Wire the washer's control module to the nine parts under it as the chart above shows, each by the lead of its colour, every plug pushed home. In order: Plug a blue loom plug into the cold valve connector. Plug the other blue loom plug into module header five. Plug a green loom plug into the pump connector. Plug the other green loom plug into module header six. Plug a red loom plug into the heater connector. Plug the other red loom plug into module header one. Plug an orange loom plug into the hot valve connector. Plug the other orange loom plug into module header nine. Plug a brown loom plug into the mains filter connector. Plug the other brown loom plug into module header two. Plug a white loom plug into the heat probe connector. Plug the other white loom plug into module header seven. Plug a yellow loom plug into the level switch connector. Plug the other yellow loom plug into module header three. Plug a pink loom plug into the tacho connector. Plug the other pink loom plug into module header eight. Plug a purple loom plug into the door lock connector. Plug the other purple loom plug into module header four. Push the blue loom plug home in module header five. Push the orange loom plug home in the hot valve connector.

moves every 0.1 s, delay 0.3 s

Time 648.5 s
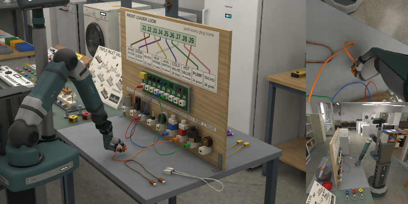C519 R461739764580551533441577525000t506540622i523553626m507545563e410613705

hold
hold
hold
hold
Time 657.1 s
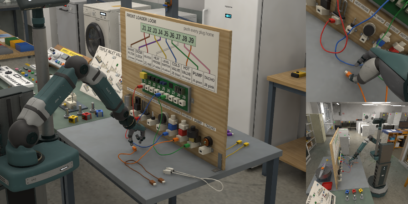C519 R476736776489598517584500554019t515523624i515571626m507544574e420620704

R502505502
R500502500
hold
hold
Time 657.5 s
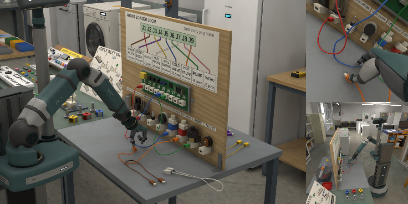C519 R479738778489598517584500554019t515523624i515571626m507544574e422623705

R499501499
R499501499
R500501500
R500502500
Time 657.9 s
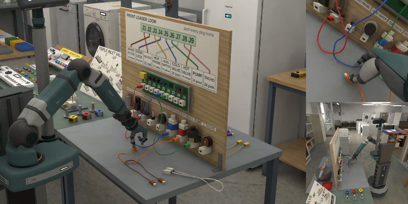C519 R479739778489598517584500554019t515523624i515571626m507544574e422624706

hold
R499503500
R500503500
R500500500
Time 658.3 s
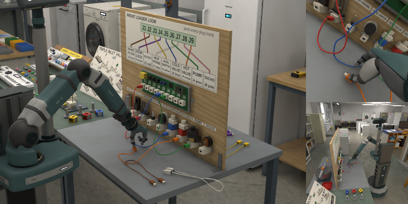C519 R479739778489598517584500554018t515524624i515571626m507544574e422624706

Rt500498500
hold
hold
hold
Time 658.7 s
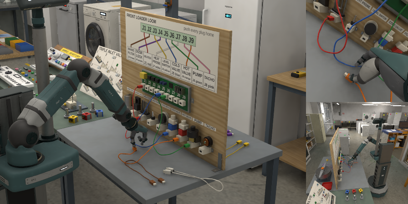C519 R479739778488598517584500554017t515525624i515571626m507544574e422624706

hold
hold
R499501499
R498502499
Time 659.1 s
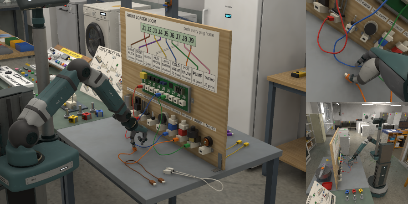C519 R479739778489598517584500554019t515523624i515571626m507544574e422624706

R497502499
R496502498
R495502498t500499501
R495502498
R495501498
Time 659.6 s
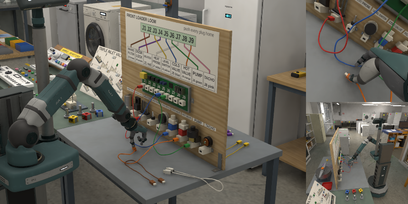C519 R478739778489598517584500554018t515524624i515571626m507544574e422624706

R495501498
R495501498500499500500t500501500
R495501498
R496502499
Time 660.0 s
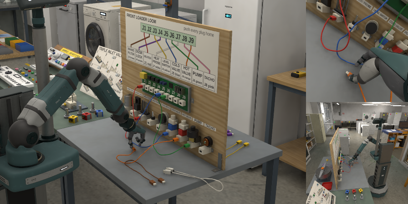C519 R476740777488598517584500554019t515523625i515571626m507544574e421623705

R497502499
hold
hold
hold
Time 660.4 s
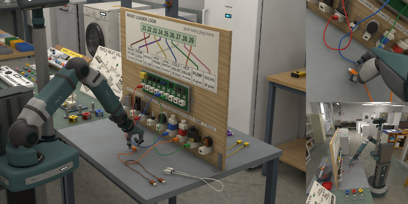C519 R474740777488598517583500555019t515523625i515571626m507544574e421622706

R501503495504506502500
R502506491508512504500
R501505493506509503500
hold
hold
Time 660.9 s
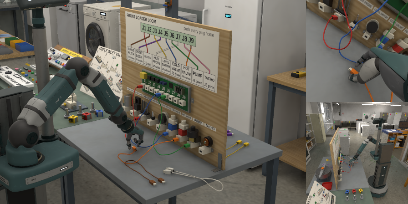C519 R474741776488597520585500552019t515523625i515571626m507544574e421622705

hold
Rt500507500i500494500
hold
Rt500507500i500493500
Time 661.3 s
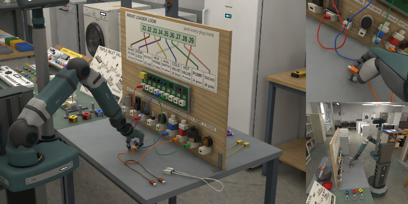C519 R474742774487596526589500545019t515523625i515571626m507544574e422623705

Rt500506499i500493499
Rt500506500i501493500
Rt500505500i501494500
Rt500504500i501495500
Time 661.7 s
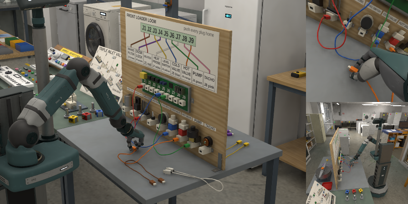C519 R474742774487596526589500545010t515529625i515565626m507544574e422623705

Rt500502499i500497499
Rt500506497i501493497m500500499
Rt500510496i501490496m500500497
Rt501511496i502490496
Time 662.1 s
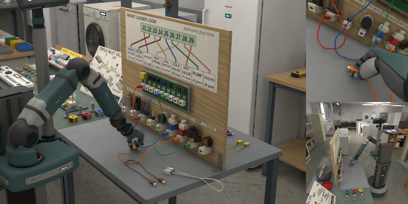C519 R474742774487596526589500545002t515534625i516559626m507544574e422622705

Rm500500497
Rt501510497m500500497
Ri501490497m500500497
Rm500500497
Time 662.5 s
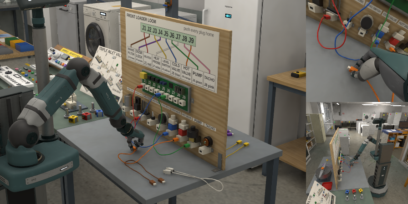C519 R474742774487596526589500546001t515535624i516558625m507544571e422623705

R500500499501501501500t501508498i501491497m500500497
R499501496505507502500t501507498i501492497m500500497
R498503494511512504500t501506499i501493498m500500497
R497503493514515505500t501505499i501495499m500501498
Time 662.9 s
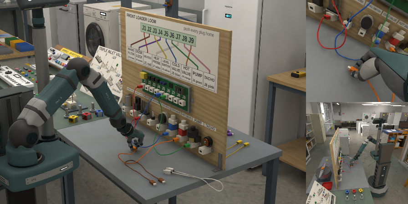C519 R474742774487596526589500545001t515535624i516558625m507544568e422623705

R497504493516515505500
R497504494518515505500t500504499m500500501
R496504495519514505500i500495498
R496504495520513504500t500503499m500499502
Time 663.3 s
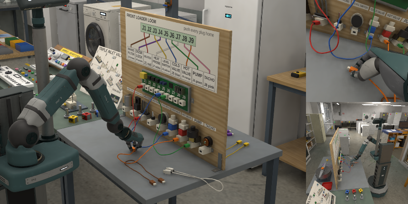C519 R473743773488589544596499528002t516535624i516559626m507544564e422622705

R497504496521511502500
R498505497522510501500
R498505497522509501500i500496499m500500501
R498504497521507501500
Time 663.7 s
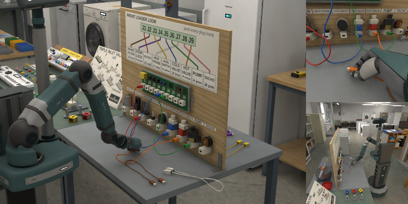C519 R472743772493575566599500510002t516535624i516559625m507544566e424626706

R498504498519505500500i501496499
R499503499512503500500
Rm499500501
hold
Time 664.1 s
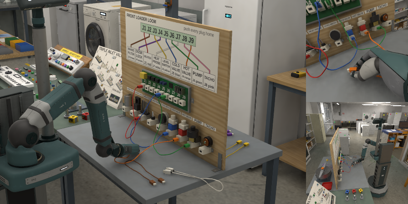C519 R472744771504547588600500496002t516535624i516559625m507544567e427635709

hold
R500494500t500508498i501491497m500500501
R500485500500500499500t501514496i502485495
R503471498500499492500t502518494i503482493m500501498
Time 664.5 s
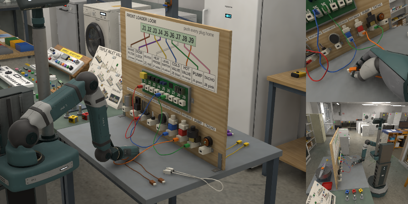C519 R472744771505541591600500494002t516535624i516559626m506544567e429639711

R506461495500498485500m500500497
R508456493500498480500i503482493m500500497
R509455493500499477500m500501497
R509461494499500478500
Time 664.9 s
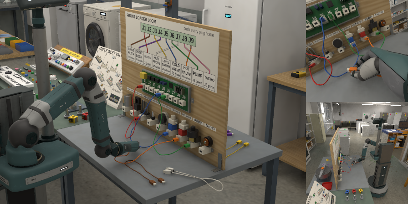C519 R473735770508541591600492495000t515536624i517558625m506544566e427634709

R507469495499500482500
R504482497500500490500
hold
hold
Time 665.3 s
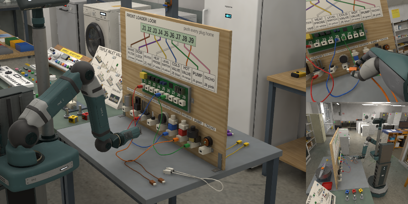C519 R477717767519539590592461497001t515535624i518558625m506545563e426626704

hold
hold
R500500500500500500500 B499500500
B490500500
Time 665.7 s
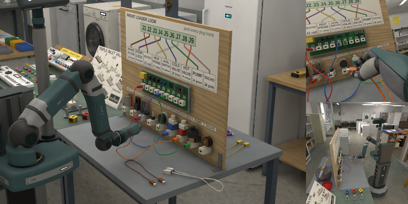C519 R478714767521537590590456497001t515535624i518558625m506545563e426624703

B476500500
B461500500
B454500500
B456500499
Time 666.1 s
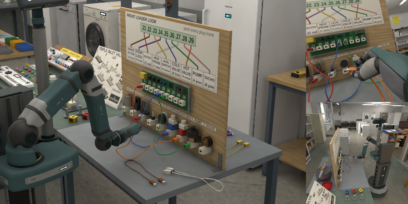C519 R476715768521537590590457497001t515535624i518558625m506545563e425625704

B467500499
B482500500
hold
hold
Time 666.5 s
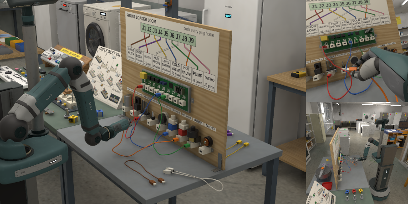C519 R463714782522538590590456497001t515535624i518558625m506545563e412625717

hold
hold
hold
hold
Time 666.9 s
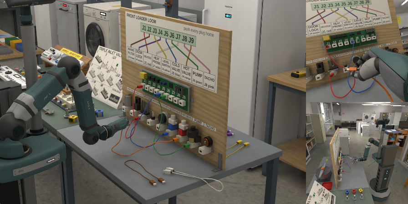C519 R462714784522537590590456496001t515535624i518558625m506545563e409625720

hold
hold
hold
R510494494500502493500
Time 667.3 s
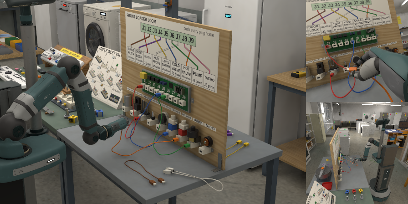C519 R461714784522537590590456497001t515535624i518558625m506545563e409625720

R521488488501505486500t502516495i501484494
R531483482501507479500i501485494
R538480477501510474500t502515495
R540479473500512472500t501515495i501485494
R540479471500513472500
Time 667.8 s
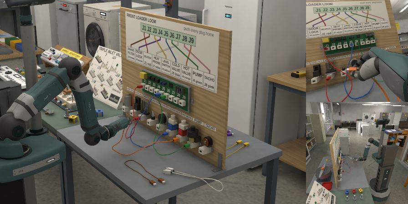C519 R466712781528535590585448494001t515535624i518558625m506545563e411626719

R539478470500515473500
R538479469499516474500
R538480468498517474500
R539480469499517475500
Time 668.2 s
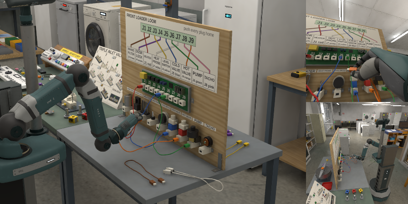C519 R483702770554519582555419482001t515535624i516558625m506545563e420633715

R546480475499516478500
R553480485499515482500
R555484500499510488500
R551488511500505495500
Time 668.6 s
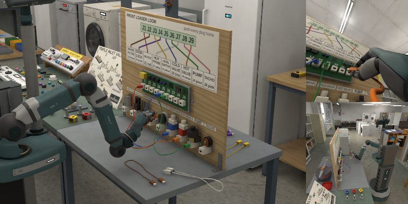C519 R498694758573499568520405477001t515535624i516558625m506545563e428641709

R537492513
R523496510
R511498505
hold
